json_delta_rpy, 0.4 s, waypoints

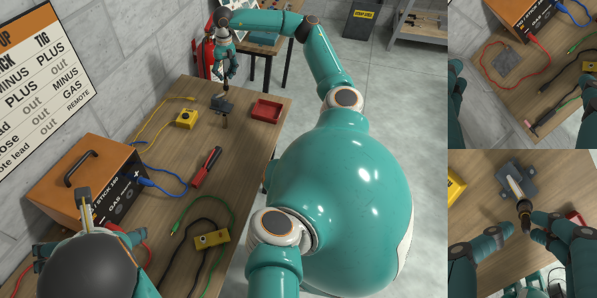R 538 -314 186, 0 -1 -100, -43 -90 1, 18, tips 0 -18 145, 12 17 147, -12 16 147. L 298 446 423, 60 -10 -80, -55 -77 -31, 126, tips 0 75 145, 12 -74 147, -12 -74 147. Base. Camera 31 453 840, 36 -52 -78, -84 -54 -3

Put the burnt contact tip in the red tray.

{"right": {"position": {"x": 5.5, "y": 1.1, "z": -1.1}, "rotation": {"roll": -0.2, "pitch": -0.6, "yaw": -53.6}, "grip": 0.15, "thumb": {"thumb_x": 0.0, "thumb_y": -0.1, "thumb_z": 0.1}, "index": {"index_x": 0.0, "index_y": 0.1, "index_z": 0.4}, "middle": {"middle_x": 0.0, "middle_y": 0.1, "middle_z": -0.1}}, "left": {"position": {"x": -0.1, "y": 0.1, "z": -0.4}}, "base": {"forward": -0.1, "left": -0.1, "turn_left": 0.0}}
